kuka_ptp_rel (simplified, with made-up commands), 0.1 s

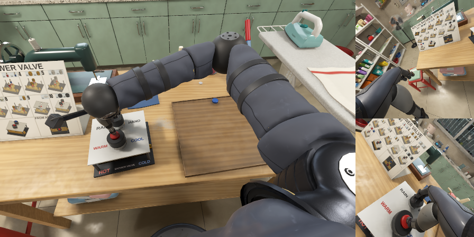R joints 91 22 -97 111 51 -85 92, 517 -12 155, 0 -1 -100, 100 -1 0, 39, tips 15 20 125, 23 74 125, 6 74 125, -10 40 66, -22 39 59. L joints -38 63 87 133 86 -105 23, 291 466 313, 0 0 -100, -98 -18 0, 96, tips 15 12 123, 21 -106 124, 4 -106 125, -13 -107 122, -28 -104 102. Torso joints 643. Base. Head -30 50. Camera 117 -38 590, 56 -32 -77, -50 -87 0

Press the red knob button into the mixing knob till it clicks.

R: PTP_REL {A1 0.19, A2 3.64, A3 0.21, A4 1.75, A5 0.23, A6 2.73, A7 -3.84}
R: GRIP(41.2)
L: PTP_REL {A1 0.01, A2 0.05, A3 0.02, A4 0.07, A5 0.03, A6 -0.03, A7 0.10}
